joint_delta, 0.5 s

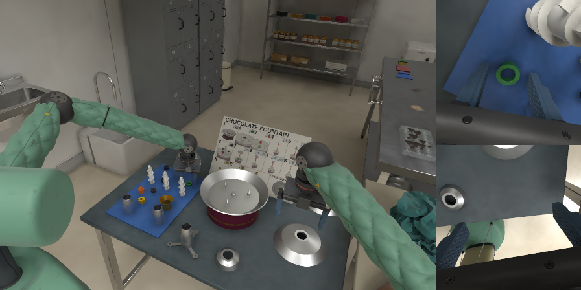R joints 103 80 -82 126 -76 105 -132, 553 -440 273, 0 0 -100, 0 -100 0, 110. L joints 108 24 -124 91 108 -64 74, 836 61 26, 0 0 -100, -27 96 0, 50. Torso joints 479. Base. Camera -77 -417 885, 79 29 -54, 36 -93 3

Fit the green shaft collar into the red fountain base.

L498498498500493501505460 B500500500
